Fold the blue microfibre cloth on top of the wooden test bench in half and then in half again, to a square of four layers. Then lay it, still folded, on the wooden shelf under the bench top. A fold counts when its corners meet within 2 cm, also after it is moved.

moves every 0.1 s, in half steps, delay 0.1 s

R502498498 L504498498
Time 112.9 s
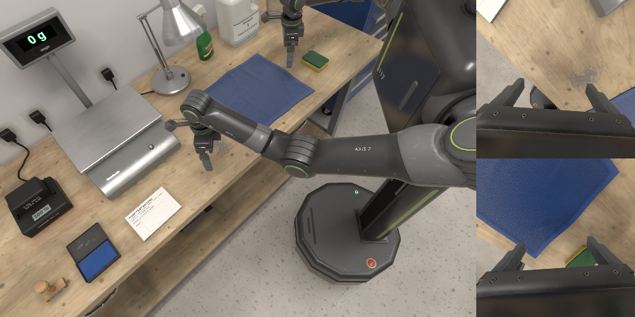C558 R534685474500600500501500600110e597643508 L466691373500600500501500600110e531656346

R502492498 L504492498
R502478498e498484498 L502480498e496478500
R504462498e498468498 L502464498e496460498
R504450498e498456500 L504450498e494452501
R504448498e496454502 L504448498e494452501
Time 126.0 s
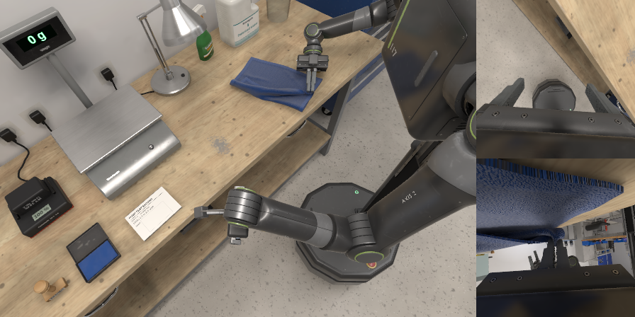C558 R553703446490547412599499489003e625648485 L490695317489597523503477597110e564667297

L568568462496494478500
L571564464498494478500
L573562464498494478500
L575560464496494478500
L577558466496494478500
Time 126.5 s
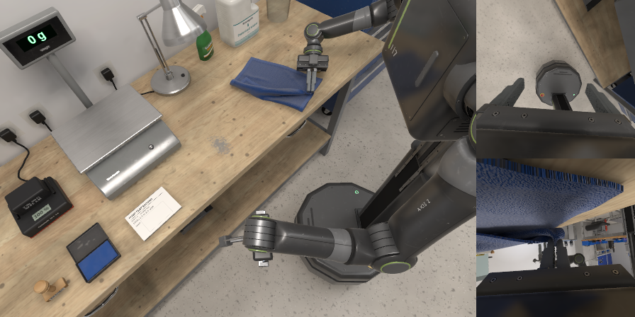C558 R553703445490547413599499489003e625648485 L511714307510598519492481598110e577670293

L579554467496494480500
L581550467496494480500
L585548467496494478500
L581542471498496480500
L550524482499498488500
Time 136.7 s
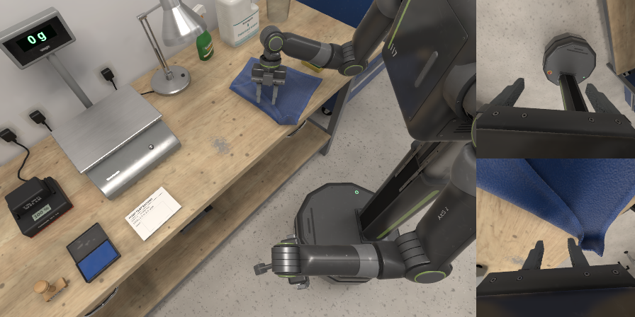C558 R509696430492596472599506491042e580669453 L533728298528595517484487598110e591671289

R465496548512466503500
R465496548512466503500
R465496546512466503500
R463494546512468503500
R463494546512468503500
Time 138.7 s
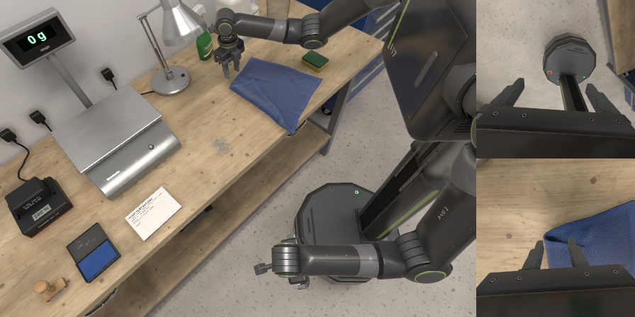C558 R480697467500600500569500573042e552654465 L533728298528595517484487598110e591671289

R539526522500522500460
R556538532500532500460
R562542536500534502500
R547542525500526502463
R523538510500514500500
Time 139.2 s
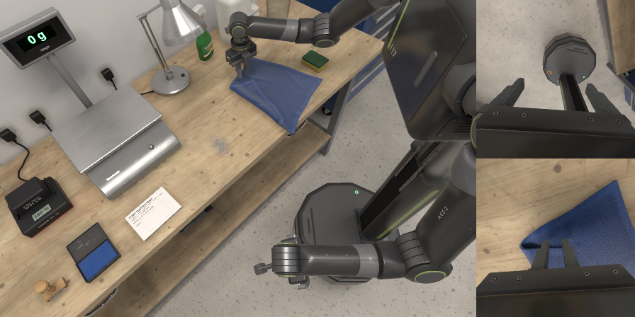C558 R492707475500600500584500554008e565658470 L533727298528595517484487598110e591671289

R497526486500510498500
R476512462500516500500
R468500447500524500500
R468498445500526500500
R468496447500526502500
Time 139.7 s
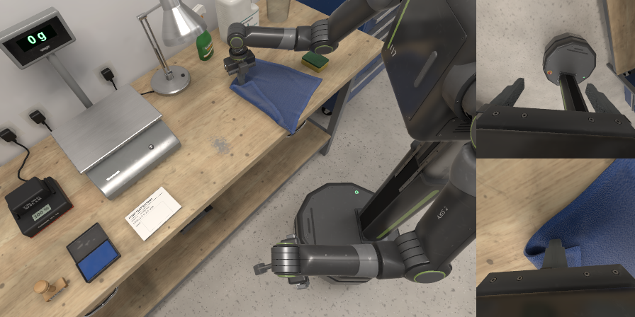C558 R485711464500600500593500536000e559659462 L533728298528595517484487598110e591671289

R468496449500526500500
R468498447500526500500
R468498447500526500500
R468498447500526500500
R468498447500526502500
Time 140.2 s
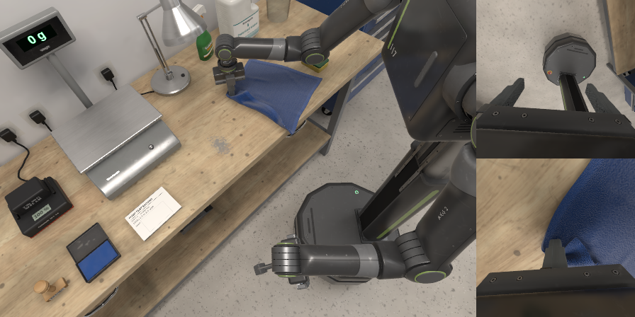C558 R476711449501600500599500511000e550658450 L533728298528595517484487598110e591671289

R474500461500520502500
R486506481
R484506500
R466502504
R452504503
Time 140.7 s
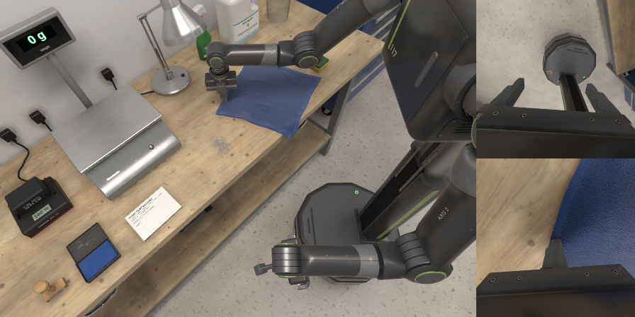C558 R469712446500600500600500505000e542654446 L533727298528595517484487598110e591671289

R446502504
R458492505495500507500
R482474502484500518500
R506456497477502525540
R525450491474506523540
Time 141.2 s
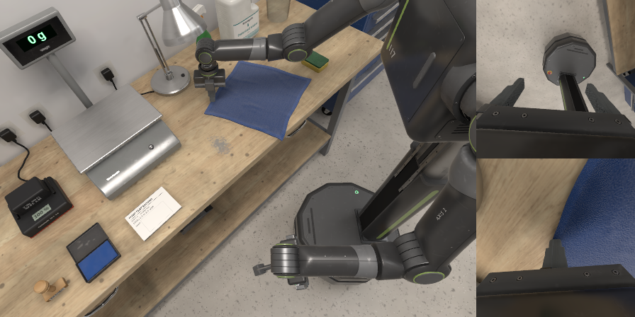C558 R461706446487598488599513503000e541652450 L533728298528595517484487598110e591671289

R544456477481512514540
R560468459492518505540
R569480448499522494540
R573490446504524483540
R577494445504526479528
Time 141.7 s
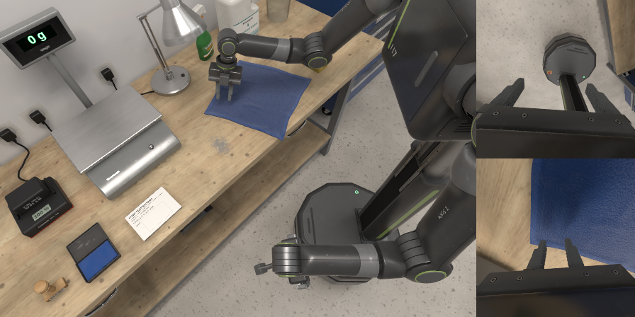C558 R478699434487598487598510483054e555662447 L533728298528595517484487598110e591671289

R581496445496526482500
R585496445489526489500
R586496442486528498500
R586496442486530502500
R586496442486528502500
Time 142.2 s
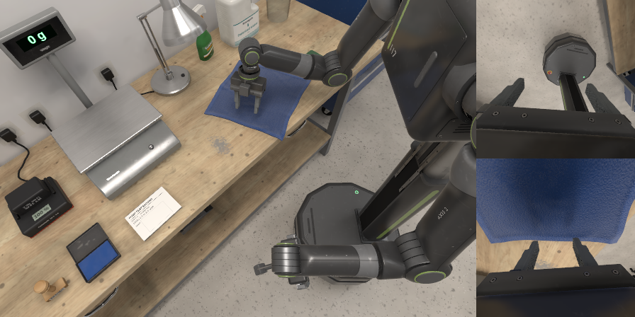C558 R499698420489597480591503459060e573671434 L533728298528595517484487598110e591671289

R577504447486526503500
R564516457488522503500
R543518471492514501500
R521510488
hold
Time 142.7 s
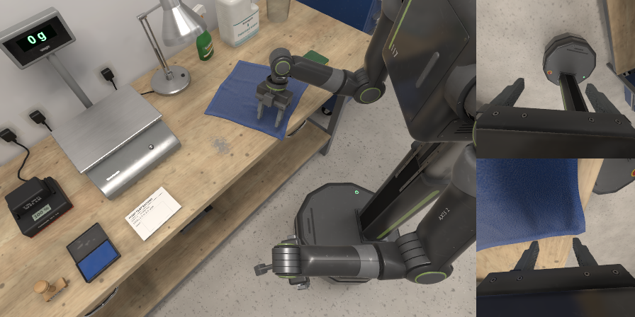C558 R513701409483595474583500445060e591673420 L533728298528595517484487598110e591671289

hold
hold
hold
hold
hold
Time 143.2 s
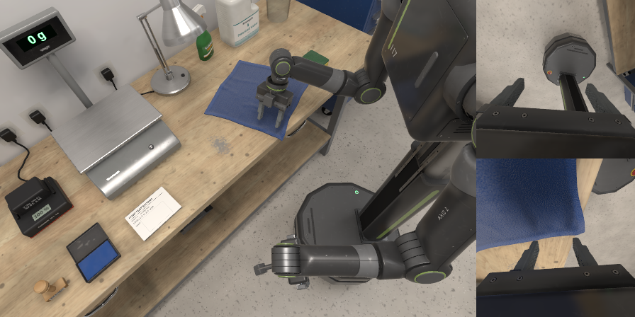C558 R513701410483595474583500445060e591673420 L533728298528595517484487598110e591671289

hold
R504512496500492500476
R503526490500486500500
R502532486500484500500
R501530488500484502500
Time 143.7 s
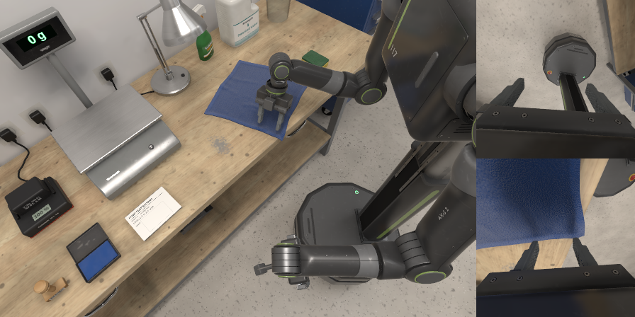C558 R513706408486595473588500452049e591673419 L533728298528595517484487598110e591671289

R501526490498490502500
R501518494498496500500
R500510498
R500502500
hold
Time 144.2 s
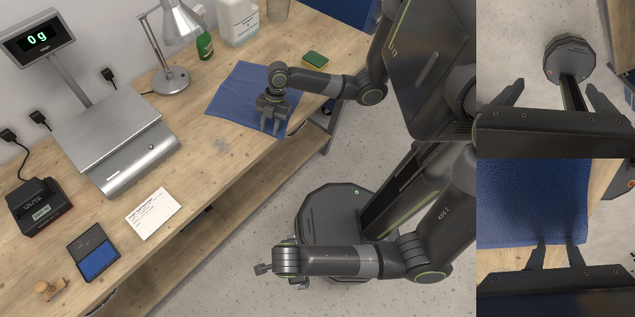C558 R513710406486595472590500457036e592673419 L533728298528595517484487598110e591671289

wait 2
R502502502
R502504500502502500500
R502506500
R500506500500500500490
R492506505500500500490
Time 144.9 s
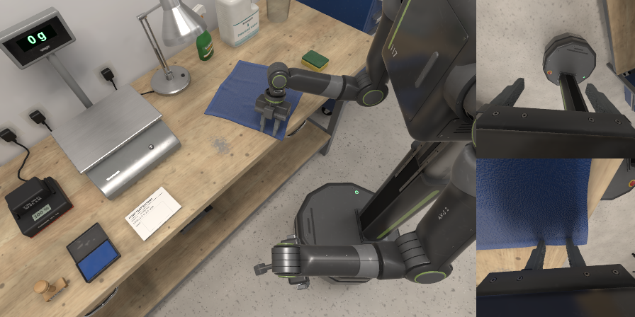C558 R513711406486595473590500456036e592673418 L533728298528595517484487598110e591671289

R485506508500500500490
R481506510
R483506510500500500490
R489506509500500500490
R497506506500500500490
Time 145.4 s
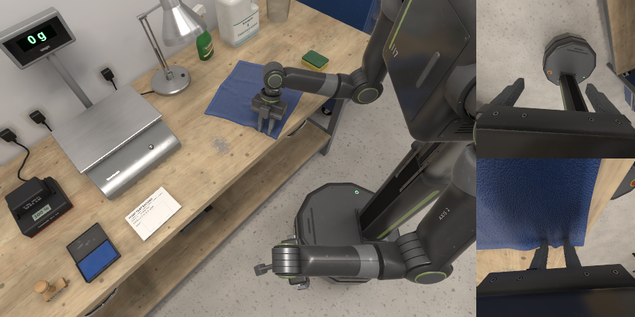C558 R509711407487595472590500456026e587673421 L533728298528595517484487598110e591671289

hold
R502506502500500500490
R504506502500500500492
R504508502500500500495
hold
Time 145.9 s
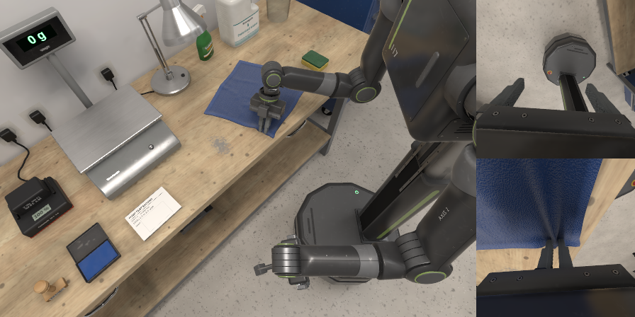C558 R508711407486595472590500456005e588673422 L533728298528595517484487598110e591671289

hold
R505478528490492501500
R512458557478486504500
R522460576471484507490
R535470583469482507500
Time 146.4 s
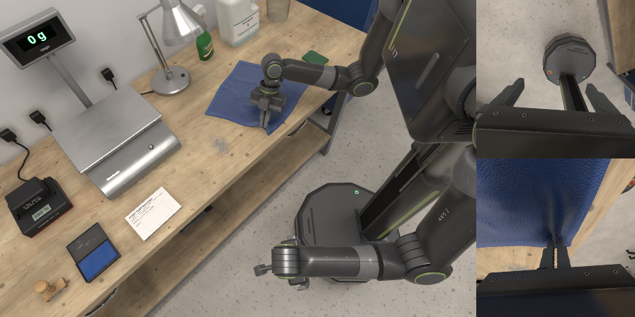C558 R510705417486590459593498464004e589673442 L533728298528595517484487598110e591671289

R541478584469480507500
R545486584471480507500
R547490581471480507500
R549490579471482507500
R554496571475486507500
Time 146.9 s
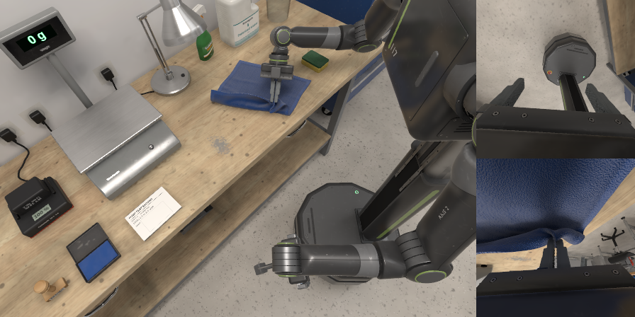C558 R523701440490574434598497482004e601659478 L533728298528595517484487598110e591671289

R559502564480488504500
R563506558484490504500
R564508553484490504500
R566510553484490504500
R562510552486490503500
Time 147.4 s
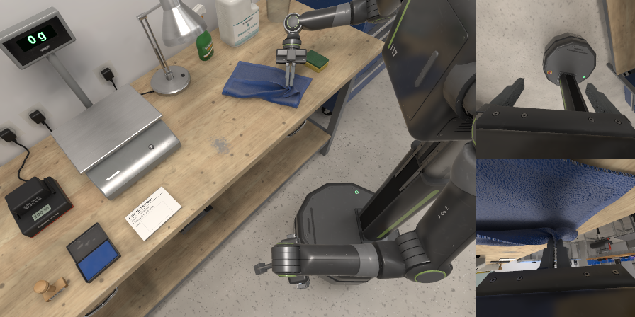C558 R539703457494562422600499491004e612647491 L533727298528595517484487598110e591671289

R538506532
hold
R504498498500498500500
R502498496
hold
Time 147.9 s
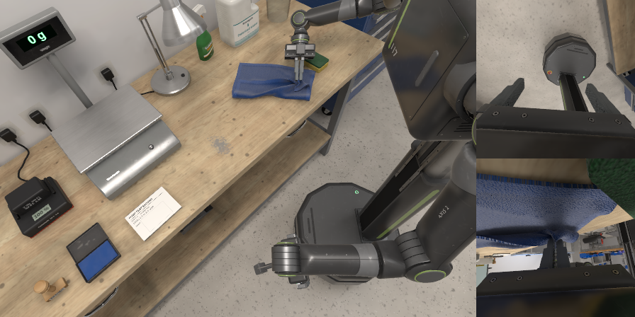C558 R544704461495559419600500494004e614645492 L533728298528595517484487598110e591671289

hold
hold
hold
R502498496
hold
hold
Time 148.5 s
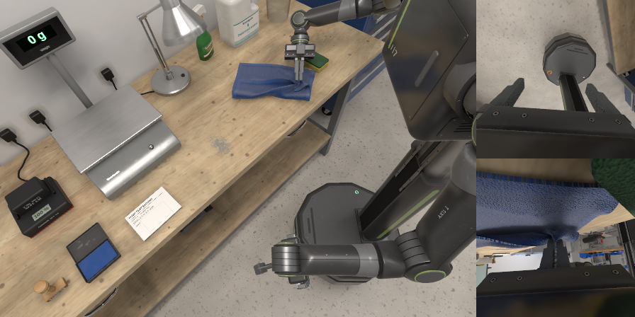C558 R544704461495559419600500494004e614646492 L533728298528595517484487598110e591671289

hold
R490496463514508497500
R480492426525516493500
R476486410530520495500
R474486412530520495500
R470490413527520493500
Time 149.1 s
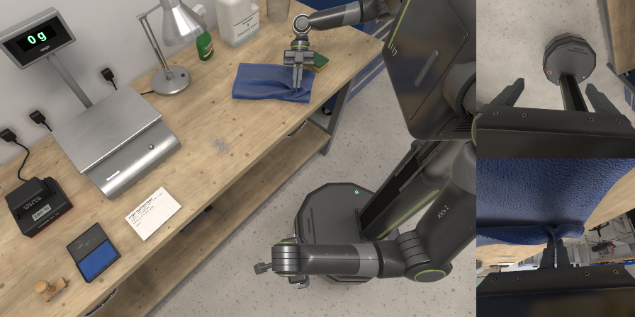C558 R539702443488575435598498480004e617653483 L533728298528595517484487598110e591671289

R469496415527522493500
R465500417527522493500
R465502415527520493500
R465506417526518495500
R466510423522514496500
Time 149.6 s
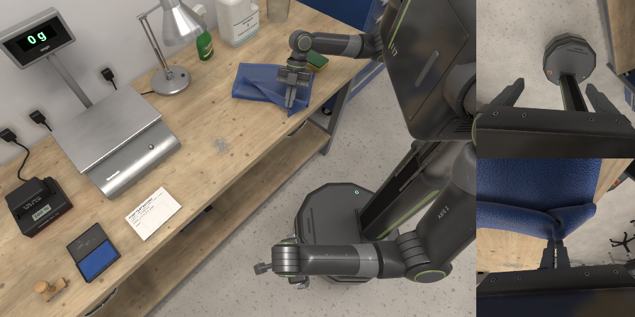C558 R529702422484588455593499463004e608672445 L533728298528595517484487598110e591671289

R466516431512508497500
R465520439
R466522443
R468520449500500500538
R483512470
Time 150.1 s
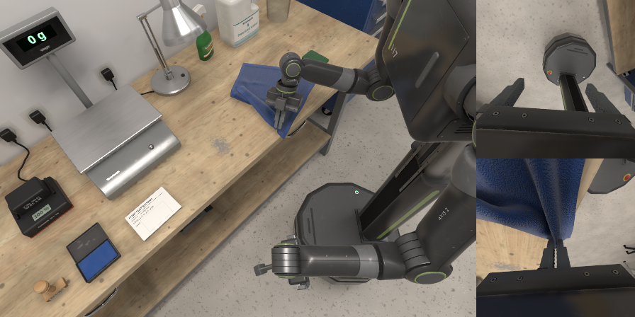C558 R518708403484591463591499459004e599673418 L533728298528595517484487598110e591671289

R497504490
hold
hold
hold
R500494504
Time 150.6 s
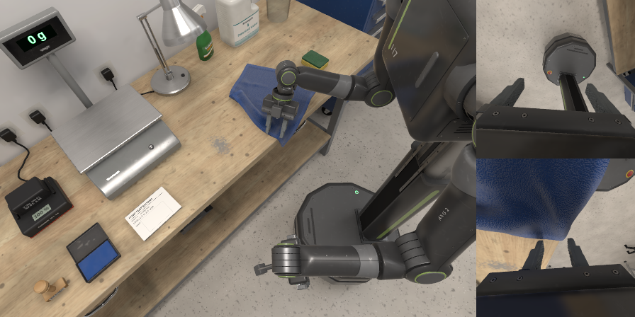C558 R518708402484591463591500459042e598673417 L533728298528595517484487598110e591671289

R503468508
R505444513
R500444522502492502500
R491458531506482503500
R484476536508474503500
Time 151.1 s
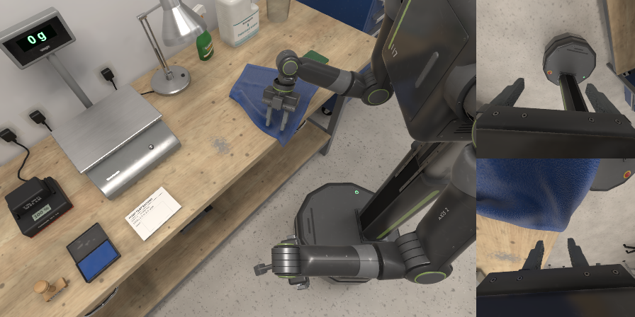C558 R517697406485592464593502464042e593673422 L533728298528595517484487598110e591671289

R480490540508468503500
R478496543508466503500
R478498543508466503500
R480498542510466503500
R478498543510466503500
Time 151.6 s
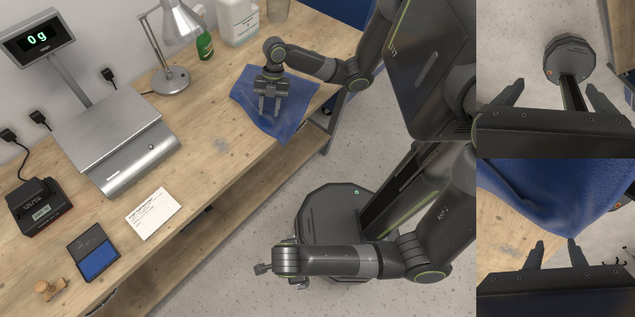C558 R511696417493595469600506496042e582672437 L533728298528595517484487598110e591671289

R478496543508466503500
R476496543509466505500
R476498543511468505500
R478498543510468503500
R478496543510466503500
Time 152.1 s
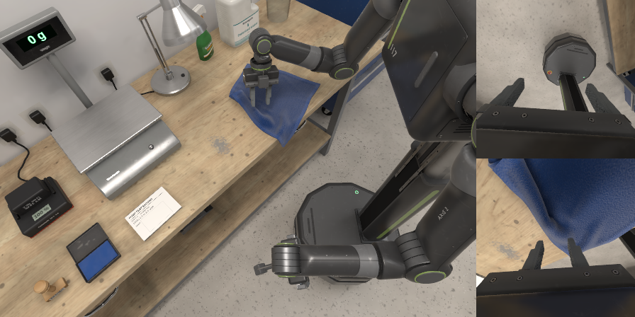C558 R504695429499597476596508528042e573669448 L533728298528595517484487598110e591671289

R478496543511466505500
R476498543511466505500
R476498543510466503500
R476496543508468503500
R476496543509468505500
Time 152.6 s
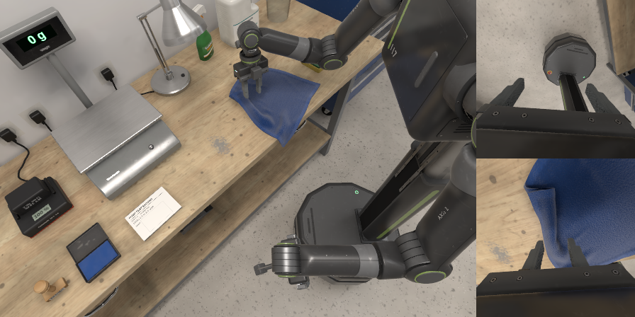C558 R498695440502599485583507556042e565665455 L533728298528595517484487598110e591671289

R476496543511466505500
R476496541510466503500
R476496543510466503500
R476496543511466505500
R476496543511466505500
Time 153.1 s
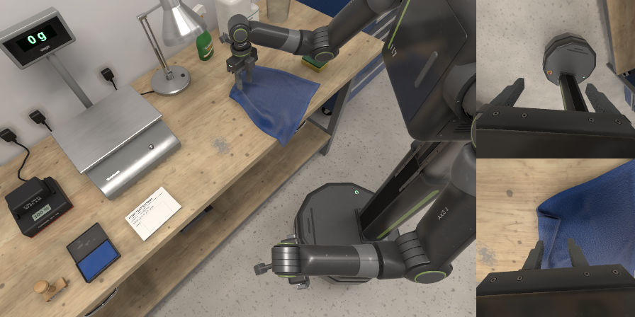C558 R491694452502600494560503580042e560660459 L533728298528595517484487598110e591671289

R478496539508468503500
R486498524506482501500
R497498508502494502500
hold
hold
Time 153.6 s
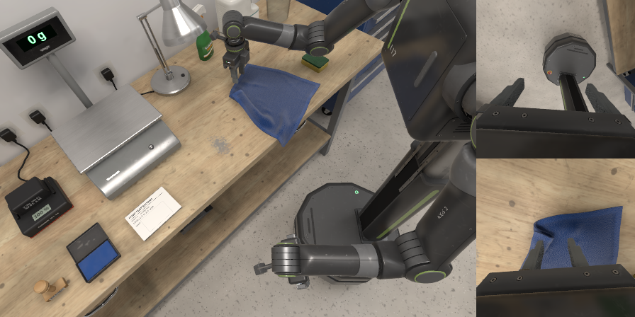C558 R487694458500600500544500590042e557658462 L533728298528595517484487598110e591671289

R504512485500500500460
R505526471500498500460
R504532465500498500460
R505530467
R505530469500498502500
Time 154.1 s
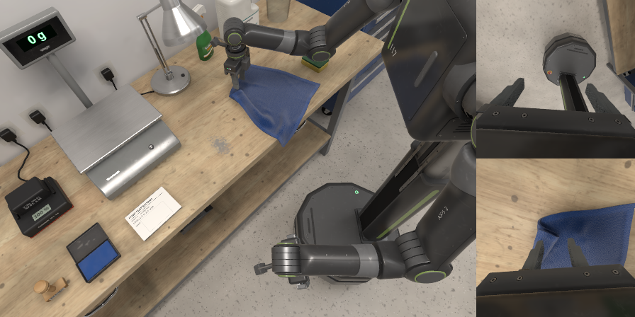C558 R487700452500600500544500590031e559662455 L533728298528595517484487598110e591671289

R503532474500498502470
R500532482
R495530487
R486524481
R477516470
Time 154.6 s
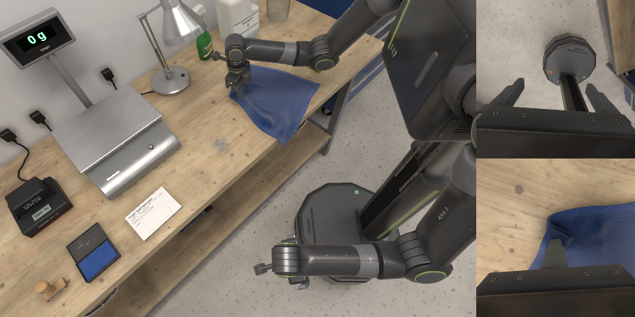C558 R486709446500600500543500590000e558663448 L533728298528595517484487598110e591671289

R472510465
R470508463
R470508463505500508500
R468510461505500513500
R467510459505500512500
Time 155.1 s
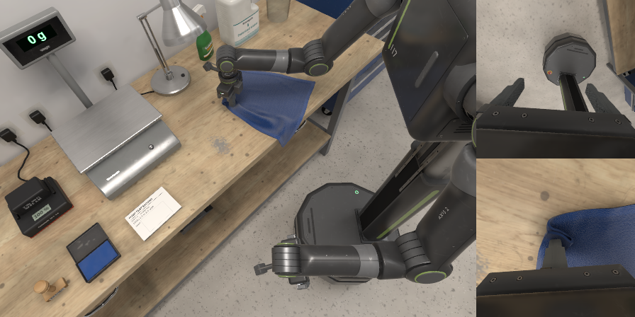C558 R477711436495600503543500590000e552662439 L533728298528595517484487598110e591671289

R467510457505500510500
R463510454
R465510456
R479510472
R495510490
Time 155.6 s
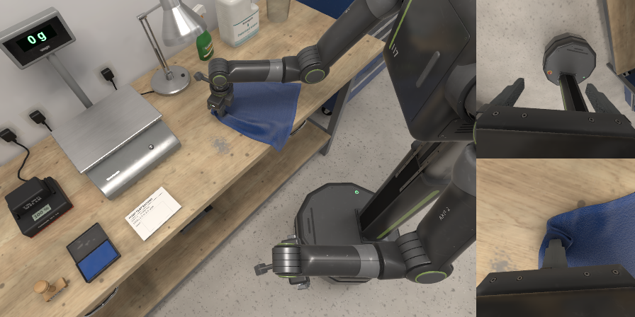C558 R468711426491599505543499590000e545658430 L533728298528595517484487598110e591671289

hold
hold
R485512514500502504500
R467514526503506510500
R452514539505508512500
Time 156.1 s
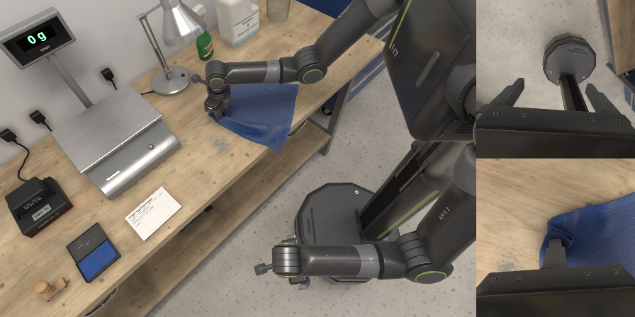C558 R465711427488599506544500590000e543657431 L533728298528595517484487598110e591671289

R448512544505510512500
R445514548505510513500
R451510546506510515500
R475494529507506513500
R499474508507502513500
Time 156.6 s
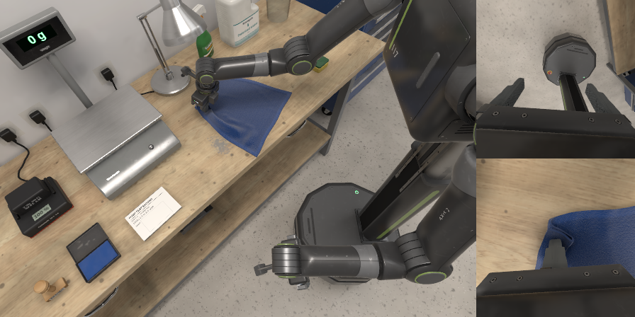C558 R451710436477597512551501586000e537652434 L533728298528595517484487598110e591671289

R519458488507502511500
R535450470505504512500
R544450459505506510500
R544456459505506506500
R525474473502504504500
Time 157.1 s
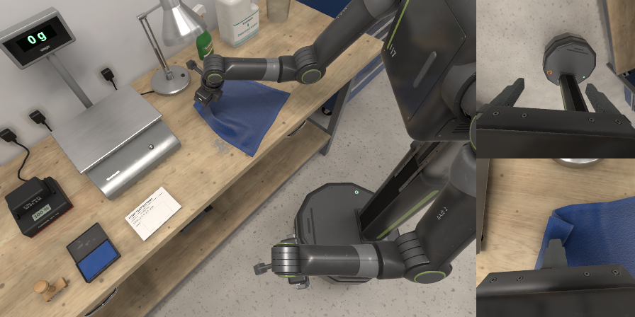C558 R458699430469593518554501584000e548660427 L533727298528595517484487598110e591671289

R509492493
hold
hold
hold
hold
